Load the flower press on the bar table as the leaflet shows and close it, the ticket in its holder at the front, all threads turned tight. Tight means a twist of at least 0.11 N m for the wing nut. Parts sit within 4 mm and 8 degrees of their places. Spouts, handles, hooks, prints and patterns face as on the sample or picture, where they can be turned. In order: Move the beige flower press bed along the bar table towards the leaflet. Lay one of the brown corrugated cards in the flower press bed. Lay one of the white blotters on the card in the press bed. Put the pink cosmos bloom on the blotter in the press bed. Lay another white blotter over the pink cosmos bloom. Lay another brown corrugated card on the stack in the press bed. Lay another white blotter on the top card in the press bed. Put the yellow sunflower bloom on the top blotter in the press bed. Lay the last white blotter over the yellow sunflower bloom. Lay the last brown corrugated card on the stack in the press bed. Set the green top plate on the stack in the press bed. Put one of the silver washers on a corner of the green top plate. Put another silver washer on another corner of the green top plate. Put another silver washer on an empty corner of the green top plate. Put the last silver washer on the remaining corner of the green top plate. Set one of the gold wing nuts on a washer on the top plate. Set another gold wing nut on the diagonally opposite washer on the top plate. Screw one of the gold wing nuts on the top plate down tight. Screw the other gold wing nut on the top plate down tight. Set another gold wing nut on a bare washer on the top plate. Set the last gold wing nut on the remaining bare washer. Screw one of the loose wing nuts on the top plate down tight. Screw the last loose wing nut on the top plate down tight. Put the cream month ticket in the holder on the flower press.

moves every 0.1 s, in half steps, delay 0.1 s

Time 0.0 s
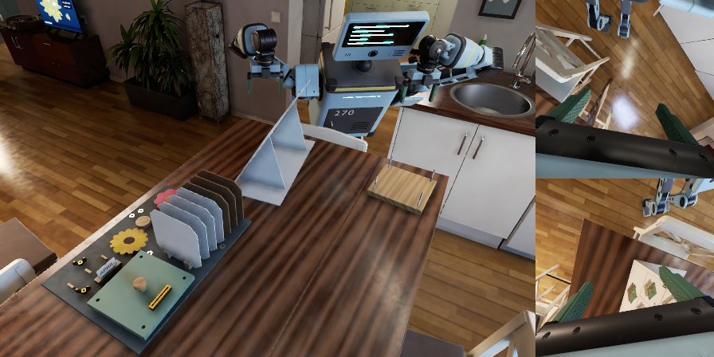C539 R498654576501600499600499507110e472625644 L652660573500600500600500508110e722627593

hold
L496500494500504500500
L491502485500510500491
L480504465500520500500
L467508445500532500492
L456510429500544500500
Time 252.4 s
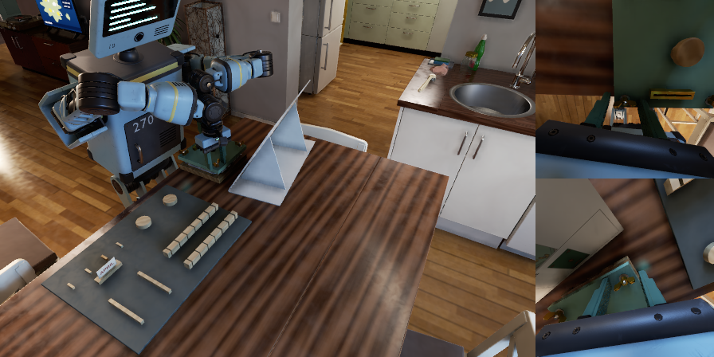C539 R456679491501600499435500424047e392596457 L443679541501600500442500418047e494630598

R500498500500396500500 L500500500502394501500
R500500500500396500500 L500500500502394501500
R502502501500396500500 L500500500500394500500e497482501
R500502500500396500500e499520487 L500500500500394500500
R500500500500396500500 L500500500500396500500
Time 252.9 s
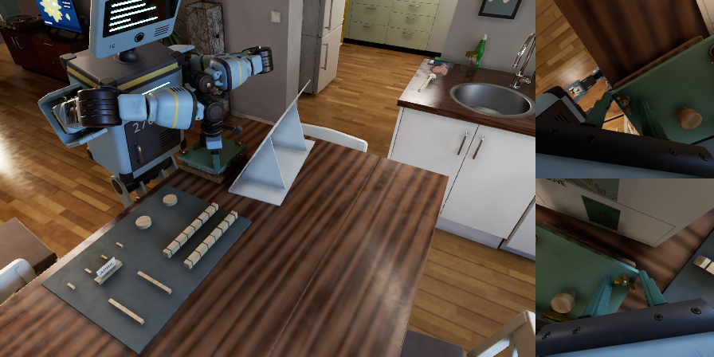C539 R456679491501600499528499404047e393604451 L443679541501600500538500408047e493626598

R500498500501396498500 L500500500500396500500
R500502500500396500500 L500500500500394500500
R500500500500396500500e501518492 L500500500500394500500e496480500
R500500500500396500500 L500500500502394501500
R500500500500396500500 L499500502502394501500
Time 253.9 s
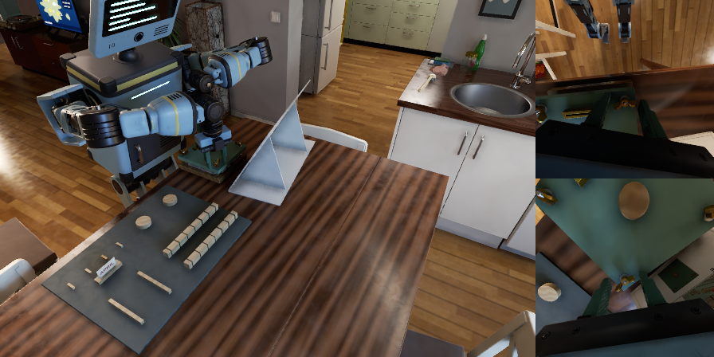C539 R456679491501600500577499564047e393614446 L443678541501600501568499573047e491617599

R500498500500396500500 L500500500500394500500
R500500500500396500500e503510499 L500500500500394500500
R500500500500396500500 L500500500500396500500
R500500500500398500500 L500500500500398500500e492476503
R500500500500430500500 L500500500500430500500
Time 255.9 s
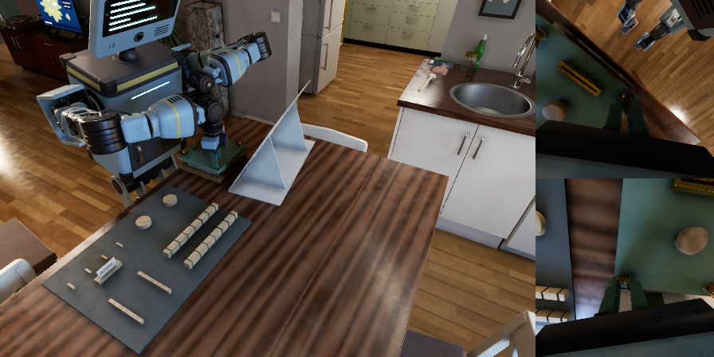C539 R456679491500600501525499597016e394618445 L443678541501600501512499599010e490613600

R500502500499606502500 L500500500499606502500
R500500500500604500500 L500500500499606502500
R500500500500604500500e498480506 L500500500500606500500e503514497
R500500500500604500500 L500500500500606500500
R500500500500604500500 L498500499500606500500
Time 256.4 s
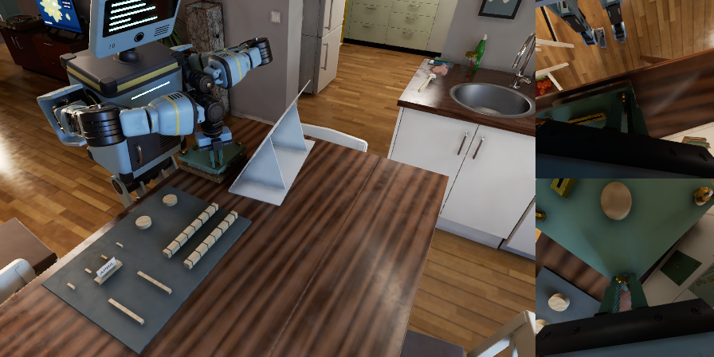C539 R456679491500600500595500531016e393614447 L443679541501600501590499543010e492618599

R500500500500604500500 L498500499500606500500e503516497
R498500499500604500500 L498500499499606502500
R498500499500604500500e498476510 L498500499499606502500
R500500500500606500500 L498500499500604500500e503512499
R500500500500606500500 L498500499500604500500
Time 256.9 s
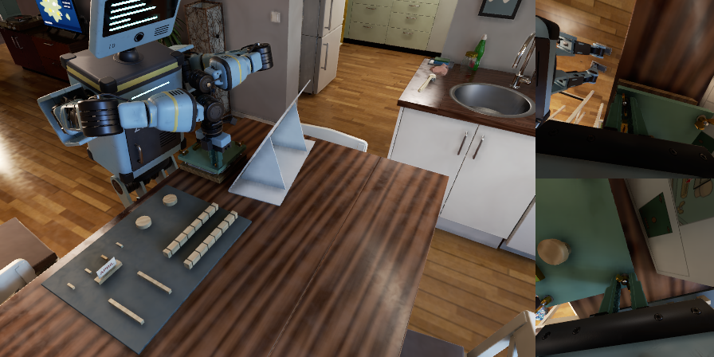C539 R456679491501600500578499438016e393608449 L443679541501600501585499447010e493623599

R500500500500604500500 L498502499499606502500
R500500500502604501500 L498502499499606502500e503516499
R500500500500604500500 L498502499499606502500
R498500499499604502500e498470519 L498502499500606500500
R498500499499604502500 L498502499500606500500
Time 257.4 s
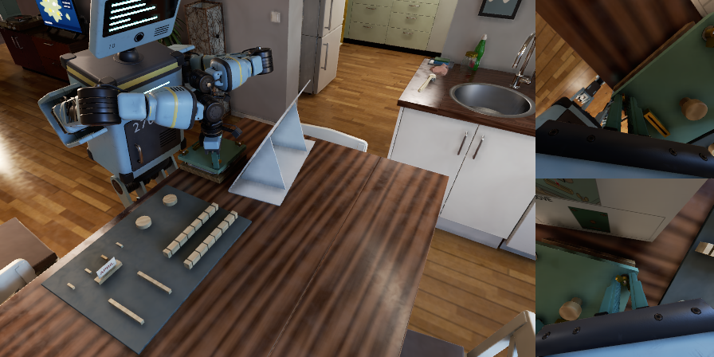C539 R456679491501600500490500400016e393603452 L443679541501600500501500400010e493627598

R500500500500604500500 L498502499499606502500
R500500500500604500500 L498500499499606502500e502512501
R500500500500604500500 L497500501500606500500
R500500500500606500500 L497500501500606500500
R498500499499606502500e499468532 L497500501499606502500e500512500
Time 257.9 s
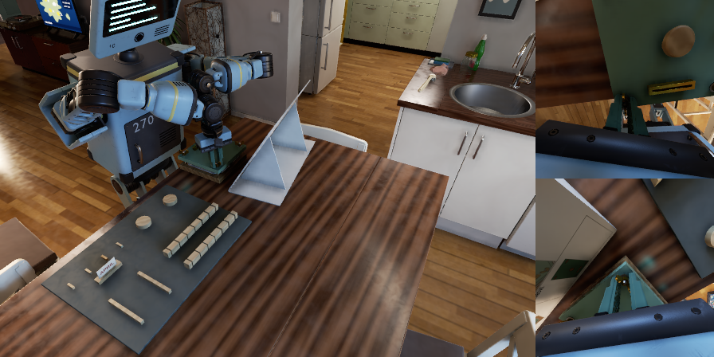C539 R456679491501600500411501454016e392595457 L443679541501600500416501446010e494631598

R498498499499604502500 L497500501499606502500
R500498500500604500500 L497500501500606500500
R500500500500602500500 L499500502500602500500
R498500499499568502500 L499500502501568503500
R497500501500526500500 L499500502502528501500
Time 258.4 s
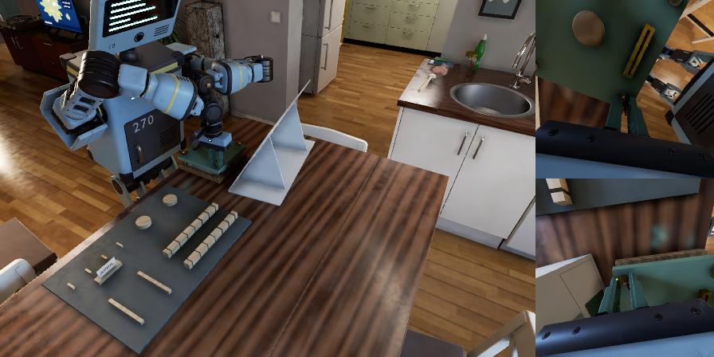C539 R456679491500600500411500546016e393587466 L443679541500600501407500537010e494635597

L499500502500506500500
R500500500
hold
R500500500500500500508 L499500502500498500508
hold
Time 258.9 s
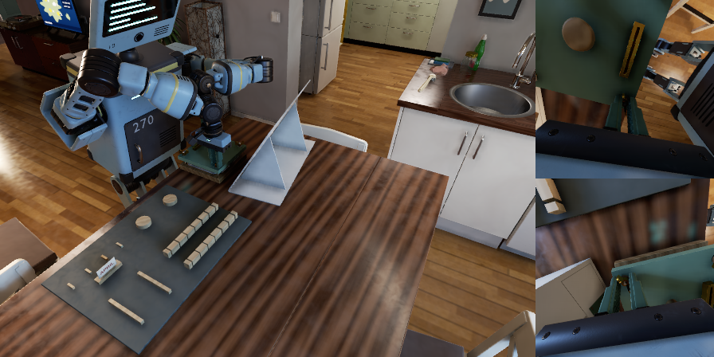C539 R456679491501600500414501550016e392586467 L443679541500600501410500543010e494636597

hold
hold
R500500500500496500523 L501500498500498500528
R500500500500464500500 L501500498502464501500e500488500
R500500500500424500500 L500500500502422501500
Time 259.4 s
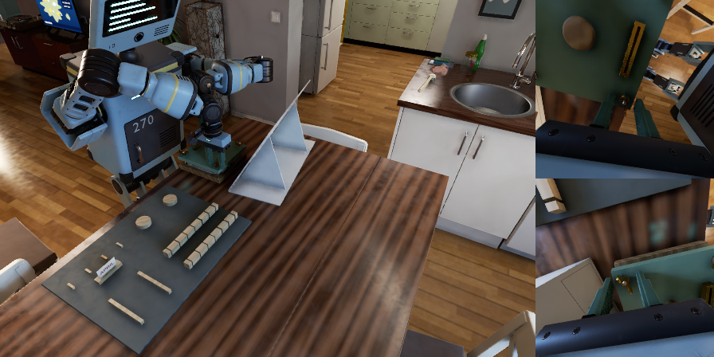C539 R456679491501600500411501546046e392587467 L443679541500600501408500539040e494636597

R500500500500402500500 L500500500500400500500
R500500500500396500500 L500500500500394500500
R500500500500396500500 L500500500500394500500
R502500501501398498500 L500500500501394498500e499482502
R502500501501398498500 L500500500501394498500
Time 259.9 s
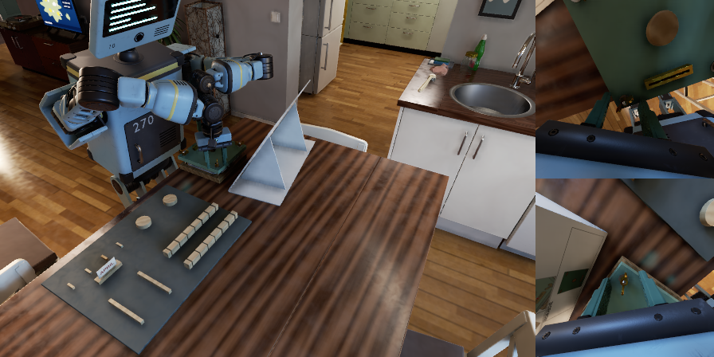C539 R456679491500600500410500457047e393594459 L443679541500600500415500447046e494632598

R500500500500396500500e499520482 L500500500500394500500
R500500500500396500500 L500500500500394500500
R500498500501396498500 L500500500502396501500e499482502
R498500499501398498500 L500500500502396501500
R500500500500398500500 L500500500500394500500
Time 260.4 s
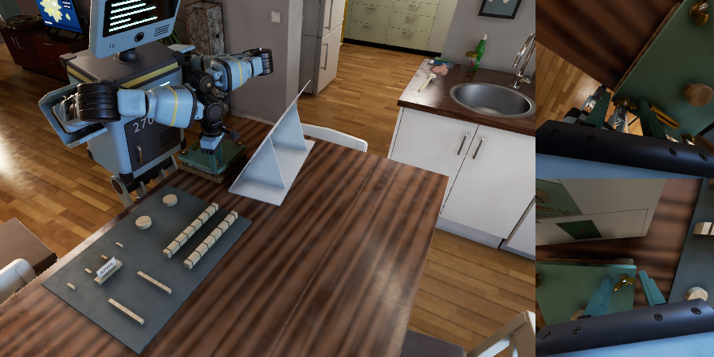C539 R456679491501600500486500401047e392601453 L443679541500600500498500400046e493628598

R500500500500396500500 L500500500500394500500
R500500500501396498500e500520489 L500500500500394500500
R500500500501396498500 L500500500500394500500
R500500500501396498500 L500500500500394500500
R500504500500398500500 L500502500502394501500e497482501
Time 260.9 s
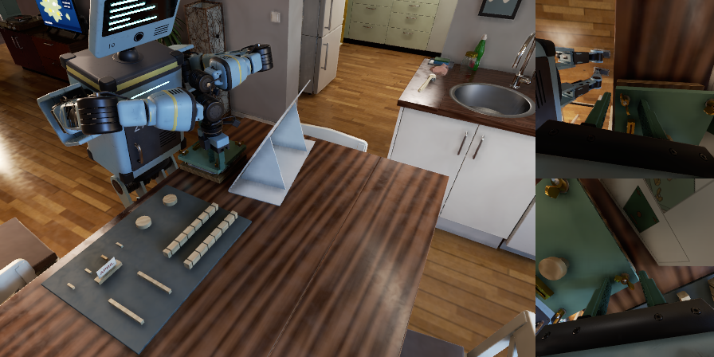C539 R456679491501600501575500434047e392607449 L443679541501600500584499445046e493624599

R500500500500398500500 L500500500500394500500
R500498500498396499500e502514494 L500498500500394500500
R499500502500396500500 L500500500500396500500
R499500502500396500500 L500500500500396500500e496480500
R500500500501396498500 L500500500502394501500
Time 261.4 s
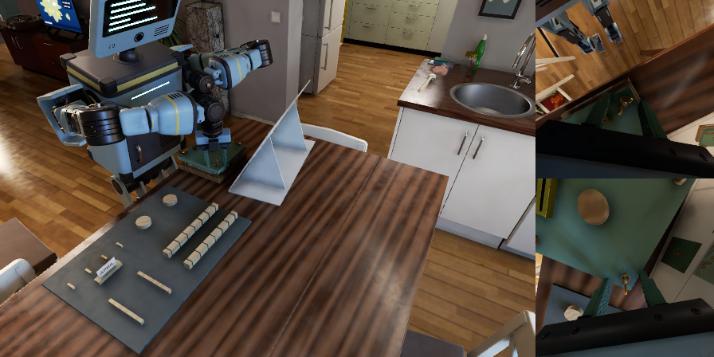C539 R456679492500600501597500526047e393613447 L443679541501600500591499541046e492620599

R500500500501396498500e502512496 L500500500502394501500
R500500500500398500500 L500500500500394500500
R500500500500398500500 L500498500500394500500
R500500500500396500500 L500500500500394500500e494478504
R501498498500396500500 L500500500500394500500
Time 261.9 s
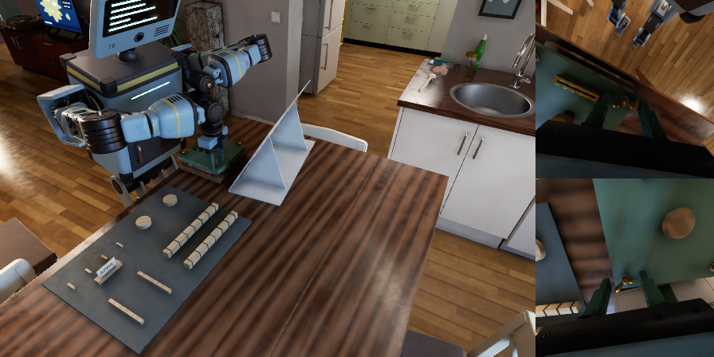C539 R456679492500600501532499595047e394618445 L443679541500600501514499599046e491615600

R500500500500400500500e501508498 L500500500500398500500
R500502500500432500500 L500500500500432500500
R500500500500472500500 L500500500500472500500
hold
hold
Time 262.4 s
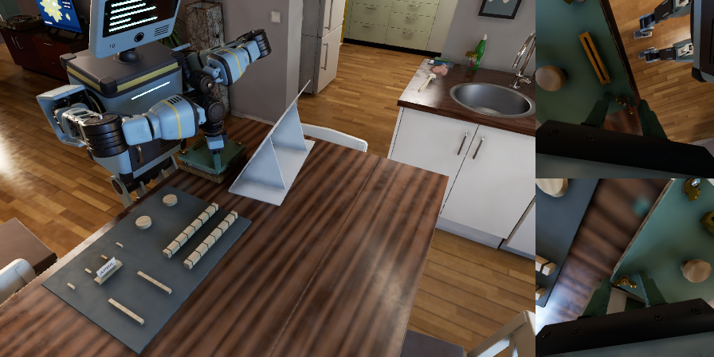C539 R456679492500600501472499596047e394620445 L443679541500600501454500589046e490611600

R500500500500502500483 L500500500500502500481
hold
hold
hold
R500500500500502500500 L500500500500502500500
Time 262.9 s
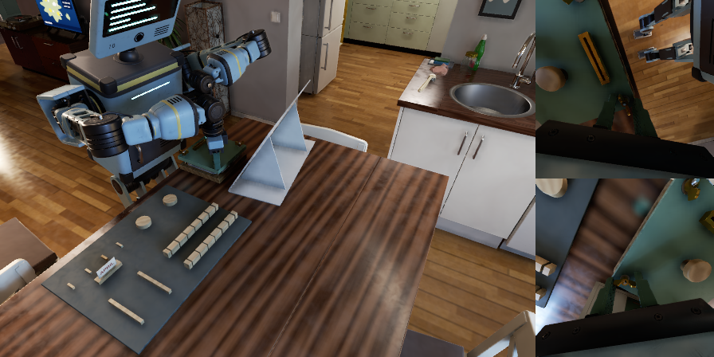C539 R456679492500600500473499596033e394620445 L443679541500600501454500589027e490611600

R500500500500534500500 L500500500500536500500
R500500500500576500500 L500500500500578500500
R500500500500598500500 L500500500500600500500e503514497
R500500500500604500500 L500500500500606500500
R500500500500604500500 L500500500500606500500
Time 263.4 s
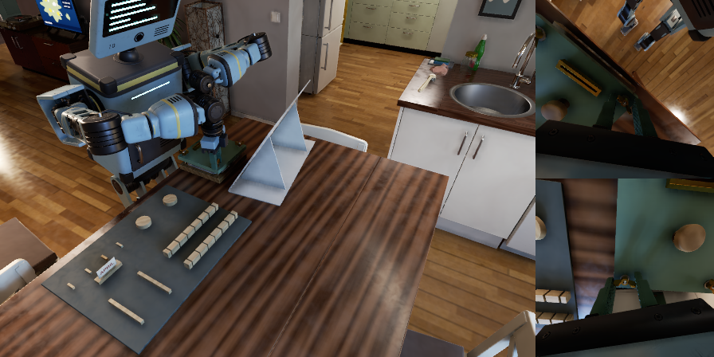C539 R456679492500600501529499596033e394619445 L443679541501600501511499599027e490613600

R501500498499604502500e499480506 L500500500500606500500
R501500498499604502500 L500500500500606500500
R501500498499604502500 L500500500500606500500e503512499
R500500500500604500500 L500502500500606500500
R498500499500604500500 L500500500500606500500
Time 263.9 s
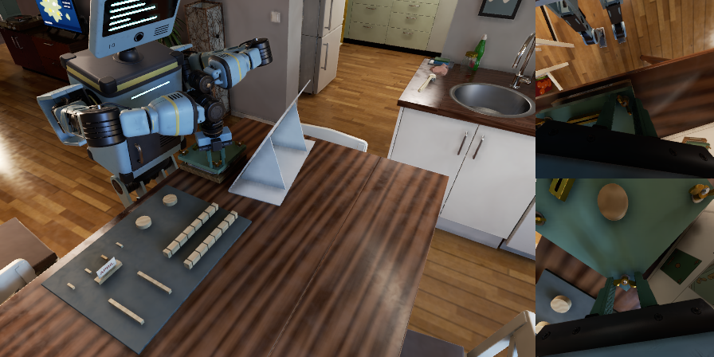C539 R456679492500600501596500528033e393614447 L443679541501600501590499543027e492618599

R498500499499604502500e499478508 L500500500500606500500
R498500499499604502500 L500500500500606500500
R498500499499602502500 L500500500500606500500e503512499
R498500499499602502500 L498500499500606500500
R498500499500604500500 L500500500500606500500
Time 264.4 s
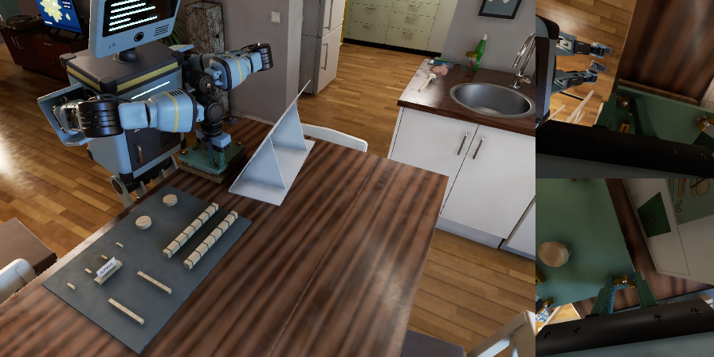C539 R456679492500600500577500436032e393609449 L443679541501600500585499447027e493623599

R498500499500604500500e499474513 L500500500500606500500e503514499
R498500499499604502500 L498500499500604500500
R498500499499604502500 L498500499500606500500
R498500499499604502500 L499500497500606500500e501512498
R498500499499602502500 L498500499499606502500
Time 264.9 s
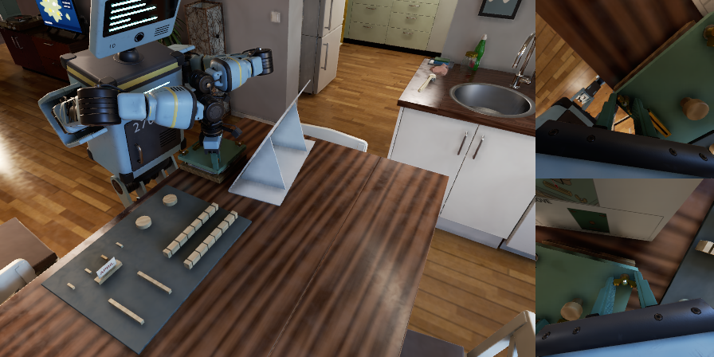C539 R456679491501600500488500401032e393603452 L443679541501600500501500400027e493628598

R498500499500602500500 L500500500500606500500
R498500499499604502500e501468524 L500502500500606500500e503512499
R498500499499604502500 L500502500500606500500
R498500499499604502500 L500500500500606500500
R498500499499604502500 L500500500500606500500
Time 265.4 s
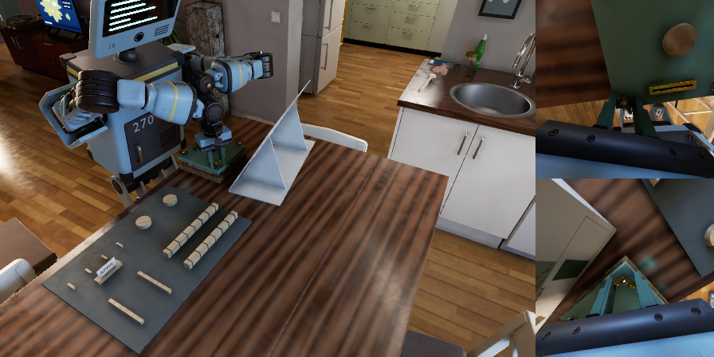C539 R456679491501600500411501455032e392595457 L443679541500600501416501446027e494631598

R498500499499604502500 L500500500499606502500e500510500
R498500499499602502500 L500500500497606501500
R500500500499600502500 L500500500498602499500
R499500502500568500500 L500500500500570500500
R500500500500526500500
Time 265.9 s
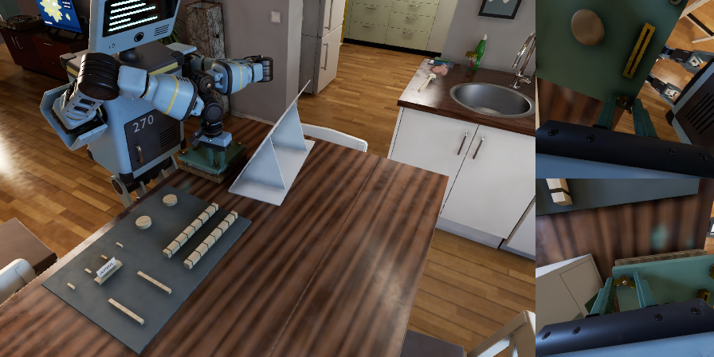C539 R456679491500600500411500545032e393588465 L443679541500600501408500538027e494635597

L498500499500504500500
hold
hold
R500500500500500500500 L500500500
R500500500500500500508 L500500500500500500508
hold
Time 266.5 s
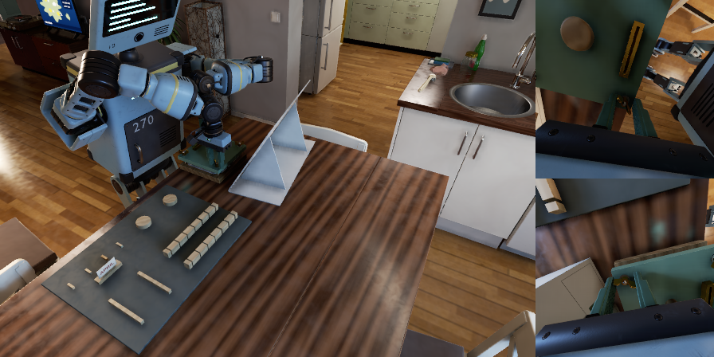C539 R456679491500600500413500550032e393587466 L443679541500600501410500543027e494635597

hold
hold
R500500500500484500507 L500500500500484500511
R500500500500444500500 L500500500500442500500
R500500500500410500500 L500500500500408500500e500484504
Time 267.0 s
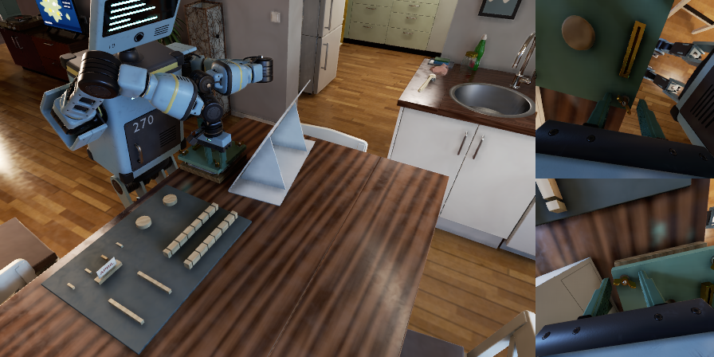C539 R456679491500600500411500546047e393588466 L443679541500600501408500539046e494635597

R500500500500398500500 L500500500500396500500
R500500500501398498500e498524473 L500500500500394500500
R500500500501398498500 L500500500500394500500
R500500500500398500500 L500500500500394500500
R500502500500398500500 L500502500502394501500
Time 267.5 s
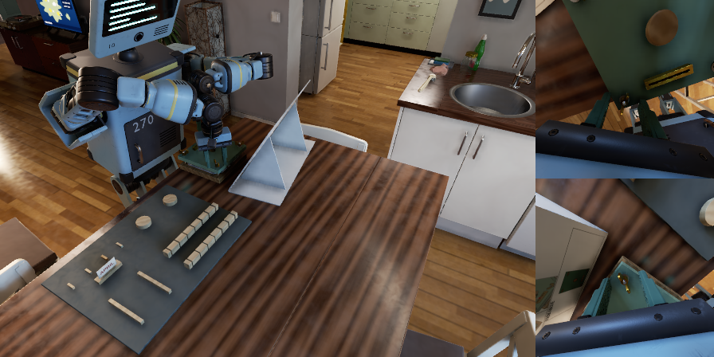C539 R456679491501600500410501457047e392594458 L443679541500600500415500448046e494631598

R500500500501396498500 L500500500502396501500e500482500
R500500500501396498500e501522483 L500500500501396498500
R500500500500398500500 L500500500501394498500
R499498502500398500500 L500498500500394500500
R500502500500398500500 L500500500500394500500
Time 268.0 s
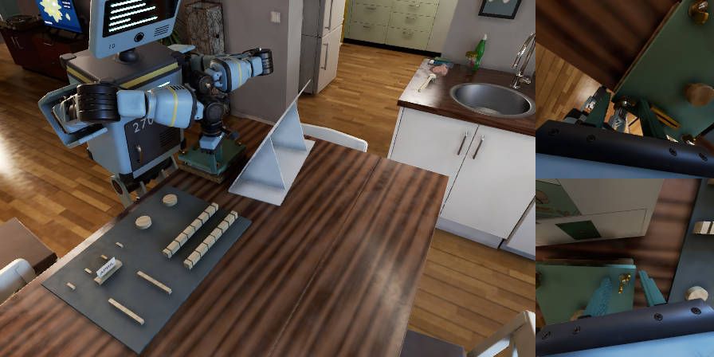C539 R456679491501600500485500401047e392602452 L443679541501600500498500400046e493627598

R500502500500396500500 L502500501500394500500
R500500500500396500500e502520490 L500500500500394500500e497482503
R500500500502398501500 L500500500500394500500
R500500500502398501500 L500500500500394500500
R500502500501396498500e501518492 L500500500502396501500
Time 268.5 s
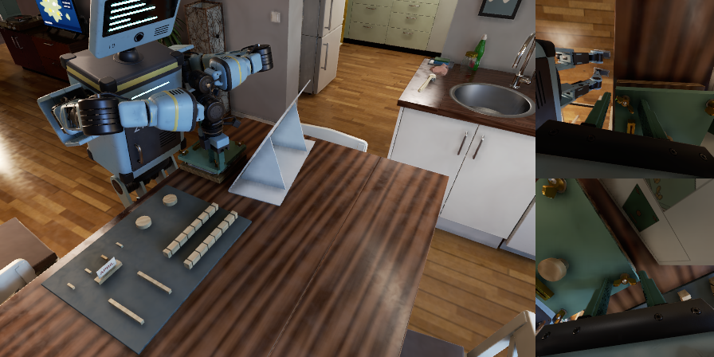C539 R456679491500600500574500433047e393609449 L443679541501600500584499445046e493623599

R500500500501396498500 L500500500500396500500
R500498500500398500500 L500500500500394500500e497478503
R500500500500398500500 L500500500500394500500
R500500500500398500500e502514496 L500498500500394500500
R500500500500396500500 L500498500500394500500
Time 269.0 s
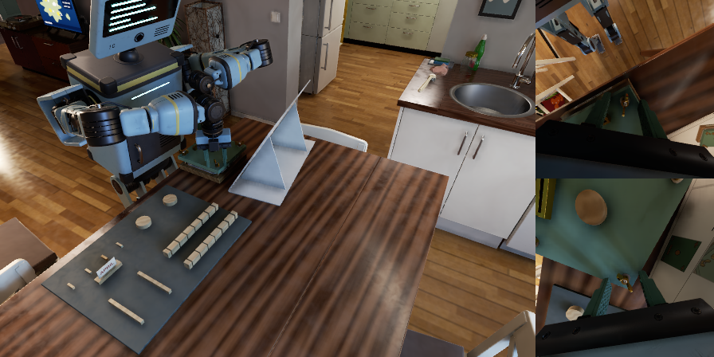C539 R456679491500600500597500524047e394614446 L443679541501600501591499541046e492619599

R502500501501396498500 L500500500500394500500
R500502500502414501500 L500502500502394501500
R500500500500454500500 L500500500500394500500e495480502
R500500500500486500500 L500500500500394500500
L499500502500396500500
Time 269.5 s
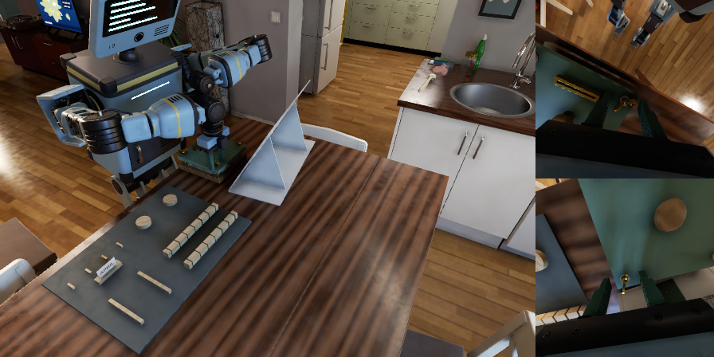C539 R456679491500600500551500586047e394618446 L443679541500600501514499599046e491614600

L500500500500412500500
L500500500500452500500
hold
hold
R500500500500500500461 L500500500500500500483
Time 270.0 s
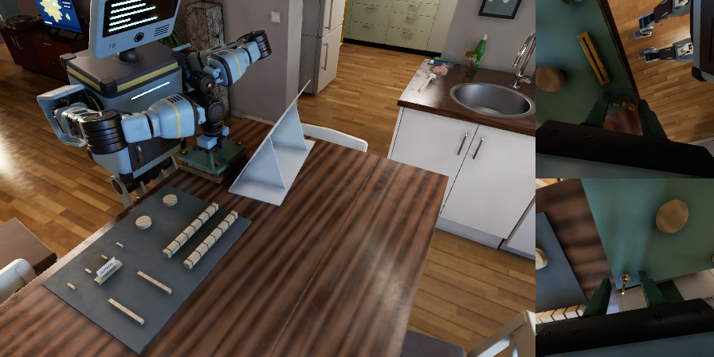C539 R456679492500600500551500586047e394618445 L443679541500600501455499589046e490612600

hold
hold
hold
hold
L500500500500500500495
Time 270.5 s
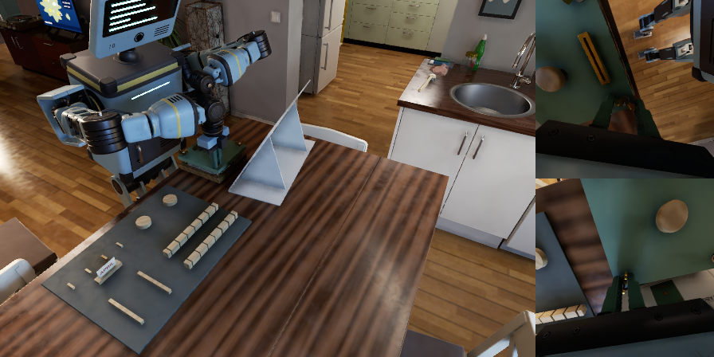C539 R456679492500600500551500586011e394618445 L443679541500600500455500589033e490612600

R498500499500504500500 L500500500500504500500
R498500499500536500500e498488504 L500500500500536500500e499500497
R498500499499576502500 L500500500500574500500
R498500499499598502500 L500500500500594500500
R500500500500604500500 L500500500500600500500
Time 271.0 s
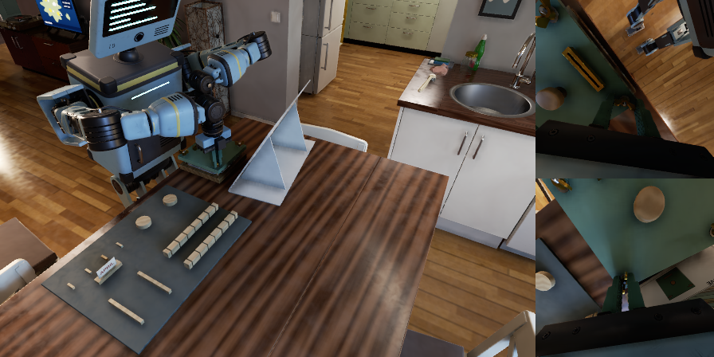C539 R456679492500600501579500561010e394616446 L443679541500600501490499600033e490613600

R498500499499604502500e499478508 L500500500500600500500e504514500
R498500499499604502500 L500500500500600500500
R498500499497604501500 L500500500500600500500
R500500500499602502500 L500500500499600502500
R500500500499602502500e500478511 L500500500499600502500e504514502
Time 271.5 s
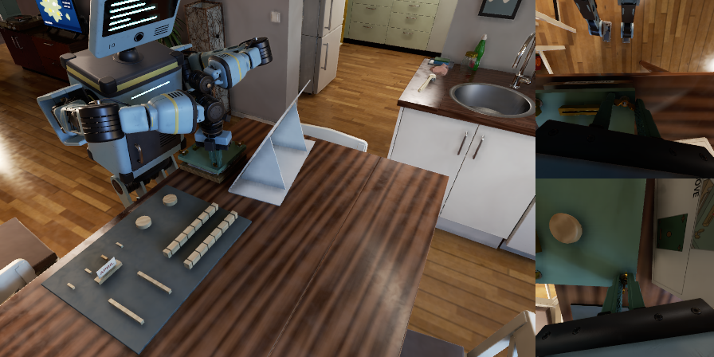C539 R456679492500600500595500468010e393612447 L443679541501600501575499566033e491618599

R500500500499604502500 L498500499499600502500
R498500499499604502500 L498500499499600502500
R498500499499602502500 L498500499499600502500
R498500499499602502500e500474515 L498500499499600502500e504512502
R500500500499604502500 L498500499499600502500
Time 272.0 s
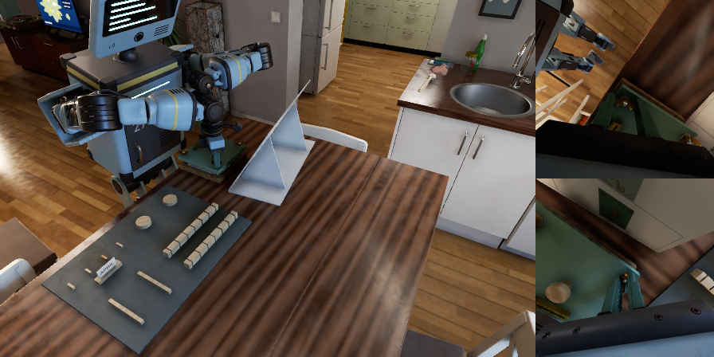C539 R456679491501600500526500404010e393606450 L443679541501600501597499477033e493622599

R500500500499604502500 L498500499499600502500
R498500499499602502500 L498500499499600502500
R498500499499602502500e499472522 L498500499499600502500e502512501
R498500499499604502500 L498500499501600503500
R498500499499604502500 L498500499502600501500
